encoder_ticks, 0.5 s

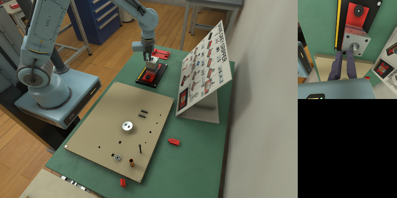R joints -36 31 7 103 -19 53 97, 437 333 96, 0 1 -100, 91 42 0, 13. Torso joints 522. Base. Camera 712 -303 602, -26 58 -77, 92 38 -2
1635,2404,2127,3221,1837,2652,3149,13,522,0,0,2048

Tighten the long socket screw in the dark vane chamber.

1747,2424,2297,3218,1702,2679,2589,13,522,0,0,2048
